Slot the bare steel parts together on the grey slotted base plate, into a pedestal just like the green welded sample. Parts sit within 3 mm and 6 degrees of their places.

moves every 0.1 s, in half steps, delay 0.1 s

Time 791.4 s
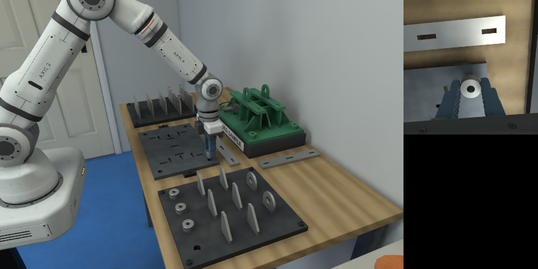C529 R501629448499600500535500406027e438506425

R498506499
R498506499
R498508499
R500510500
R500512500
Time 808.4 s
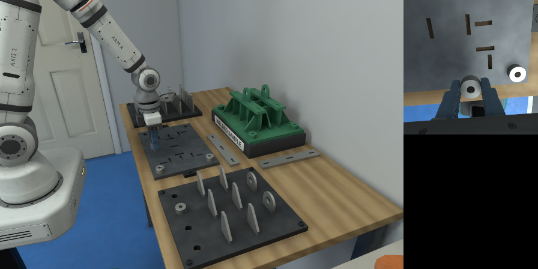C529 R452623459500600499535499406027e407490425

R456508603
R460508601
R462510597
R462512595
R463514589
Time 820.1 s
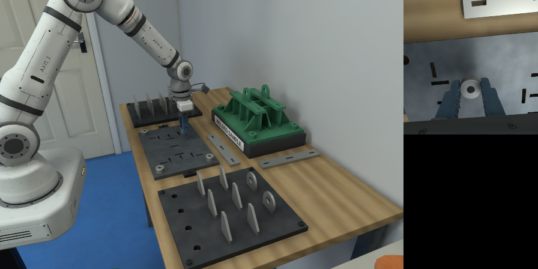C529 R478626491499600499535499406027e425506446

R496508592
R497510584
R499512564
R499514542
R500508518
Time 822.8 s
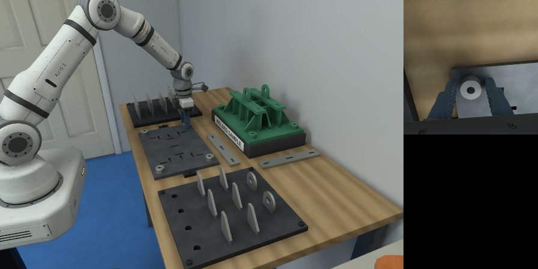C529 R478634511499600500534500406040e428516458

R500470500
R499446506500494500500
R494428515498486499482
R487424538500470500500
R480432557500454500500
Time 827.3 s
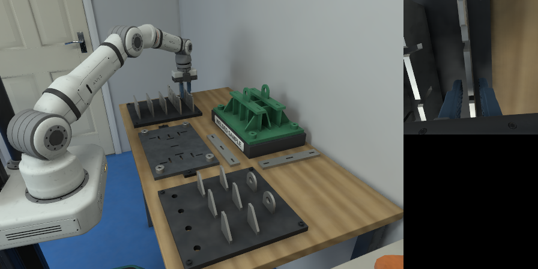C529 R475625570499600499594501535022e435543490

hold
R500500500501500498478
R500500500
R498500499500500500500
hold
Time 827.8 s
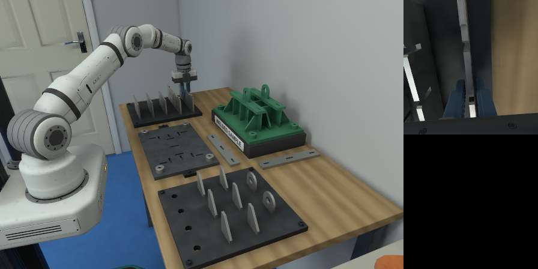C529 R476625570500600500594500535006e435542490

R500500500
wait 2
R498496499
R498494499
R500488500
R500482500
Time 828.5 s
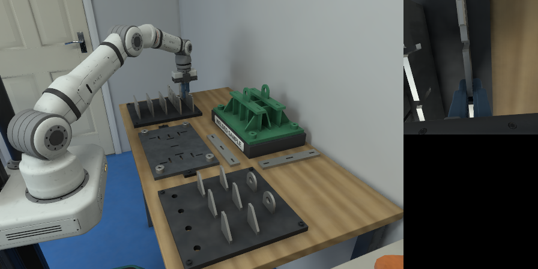C529 R476625570500600500594500535006e435542490

R498474499
R499474497
R498476499
R500486500
hold
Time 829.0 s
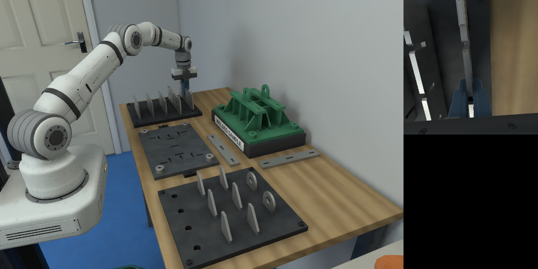C529 R475621570500600499594501535006e435541489

hold
R499478497
R499458493
R501432480
R501418462
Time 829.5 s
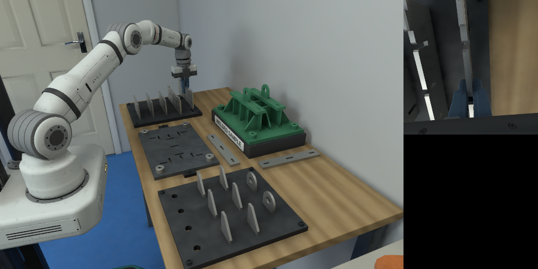C529 R476615568500600499594501535006e434537487

R502420438
R501430420
R503446403
R503460394
R503472389
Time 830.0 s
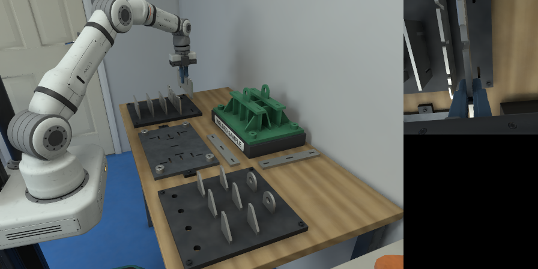C529 R476600548500600500594500535006e431514471

R503480385
R504488383
R503492380
R504496383
R504498383
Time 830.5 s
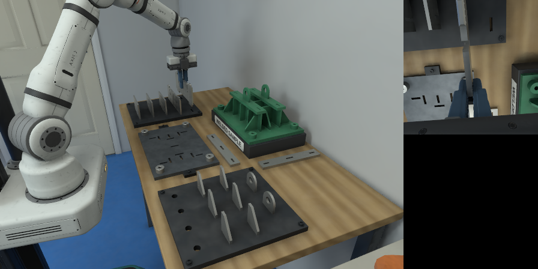C529 R477598521500600500594500535006e427499451

R503502385
R504508387
R503516394
R503526398
R502538409
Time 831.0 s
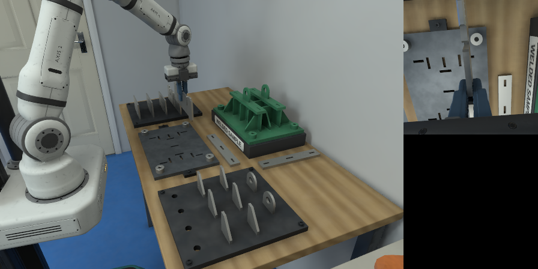C529 R478601492499600500594500535006e423491436

R502550420
R502562438
R502568456
R501558476
R498542490
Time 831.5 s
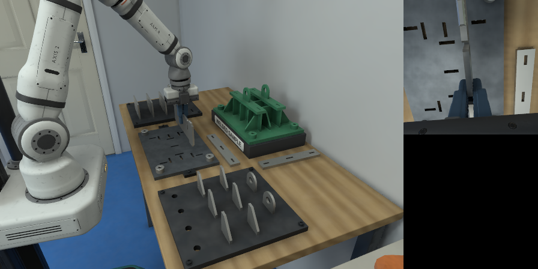C529 R478617476499600500594501535006e428493435

R499520497
hold
R500494500
hold
hold
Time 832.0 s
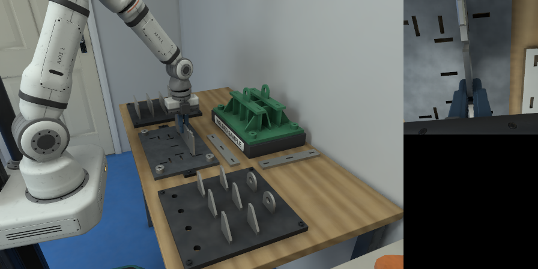C529 R478622475499600500594501535006e430494436

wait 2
R500498500
R500500500
R501502498
R499504497
R498506499
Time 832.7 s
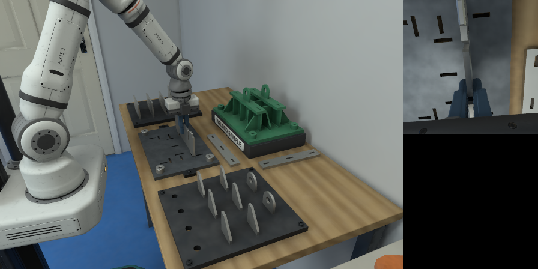C529 R479623475499600500594501535006e430494437

R500506500
R500506500
R498504499
R498504499
R498502499
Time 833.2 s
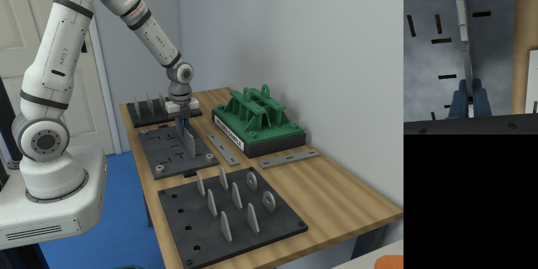C529 R479626475500600500594500535006e432495438

hold
hold
R500496500
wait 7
R500500500500500500514
hold
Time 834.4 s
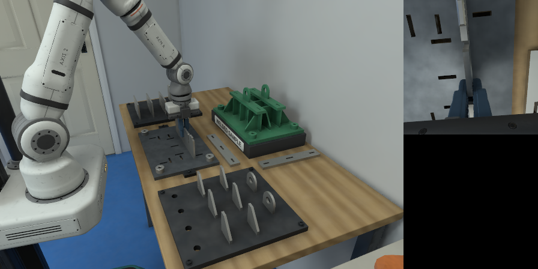C529 R479626475499600500594501535006e432495438

hold
hold
hold
hold
R498496499
R500484500
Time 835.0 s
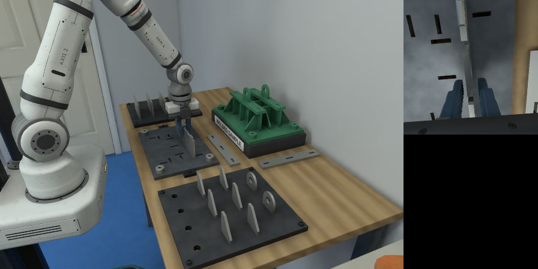C529 R479625475499600500594501535020e432495438

R500468500
R501448503
R496438512500500500503
R491444545
R484460575
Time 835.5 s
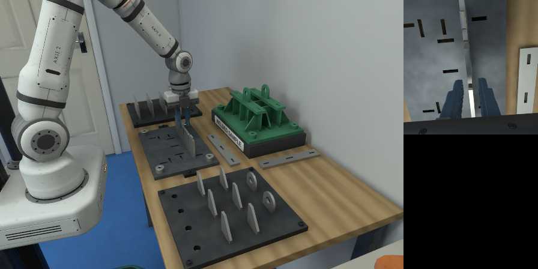C529 R478612481500600500594500535023e426492434

R482478596
R479486602
R478490608
R478494610
R478496613
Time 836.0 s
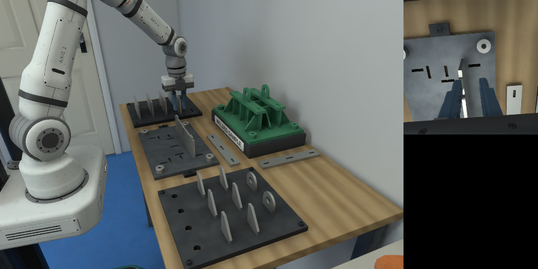C529 R472609508500600499594501535023e425496447

R478498613
R478498613
R477500612
R478500610
R478502608
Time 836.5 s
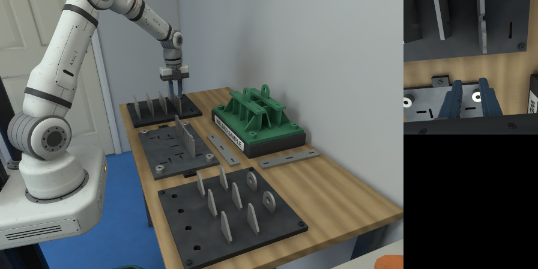C529 R467609534500600499594501535023e426506463

R479502606
R481504603
R482508596
R483512586
R487514565
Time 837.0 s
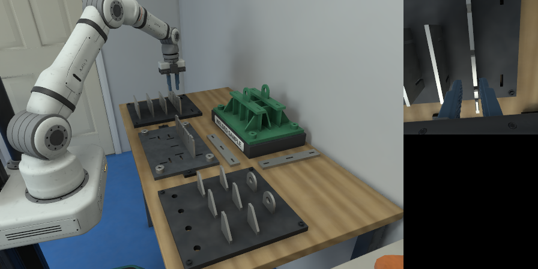C529 R463611559500600499594501535023e426521480

R492514541
R496510516
hold
R500500500
hold
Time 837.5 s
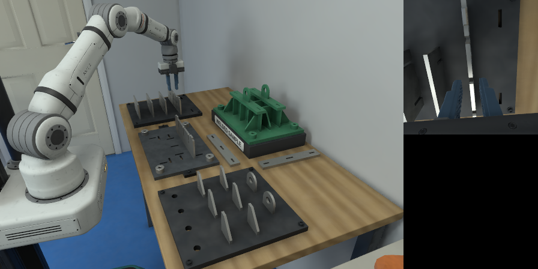C529 R462613565500600499594500535023e426526483

R500500500
R500502500
R500512500
R502528501
R500542500
R500546500
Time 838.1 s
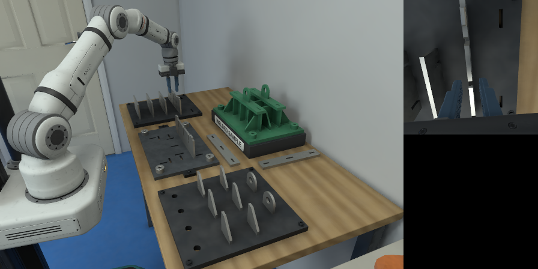C529 R462618565500600499594501535023e427528484

R500544500
R500534500
R500518500
hold
hold
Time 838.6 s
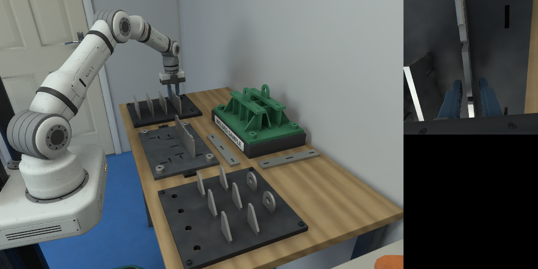C529 R462625565500600500594500535023e428530486

R500500500500500500477
hold
hold
hold
hold
hold
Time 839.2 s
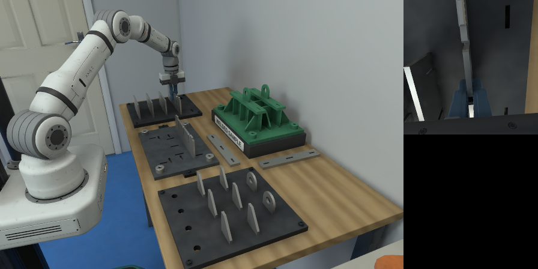C529 R462625565500600499594501535006e428530486

hold
R500496500
R500492500
R500486500
R500480500
R500476500
R500476500
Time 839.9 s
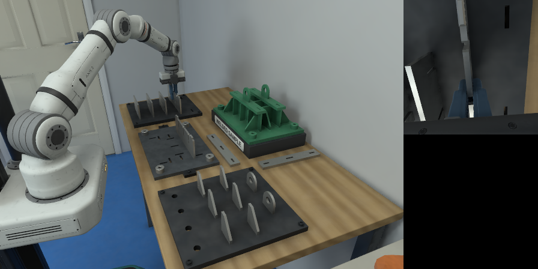C529 R462624565499600499594501535006e427530486

R500482500
R500484500
hold
hold
hold
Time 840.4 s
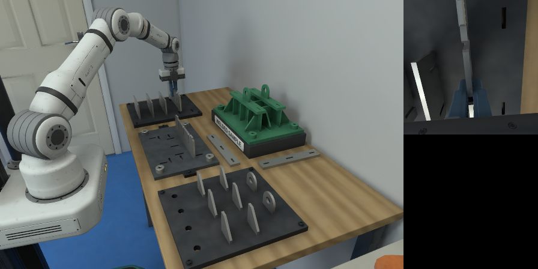C529 R462621565500600499594501535006e427529485

R499492497
R499478497
R499460493
R499438475
R500426453
R498428429
